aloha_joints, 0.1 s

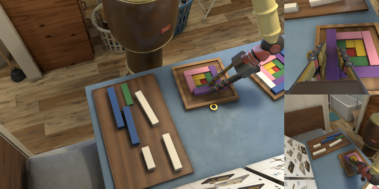R joints -10 54 20 75 141 -67 -26, 594 -67 70, -31 -64 -70, -89 45 -1, 28. Torso joints 401. Camera 966 -683 1046, -46 30 -84, 62 78 -6
[-0.167, 0.940, 0.357, 1.311, 2.462, -1.161, -0.449, 0.21, 0.401]

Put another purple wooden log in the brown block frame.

[-0.162, 0.945, 0.359, 1.309, 2.457, -1.156, -0.447, 0.15, 0.401]
